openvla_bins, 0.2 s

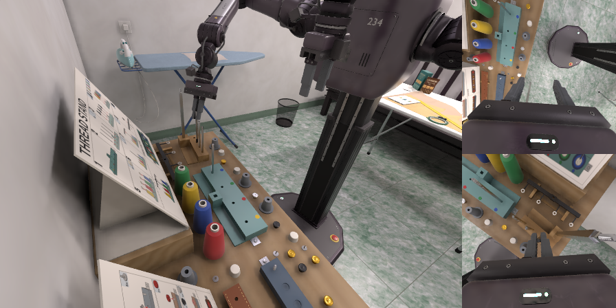R -130 -142 829, -21 95 21, -93 -26 24, 7. L 200 -161 542, -6 80 60, 76 -35 55, 60. Base. Camera 539, 7 -80 -60

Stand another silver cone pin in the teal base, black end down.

134 119 123 125 133 132 0 128 128 128 128 128 128 138 128 128 128
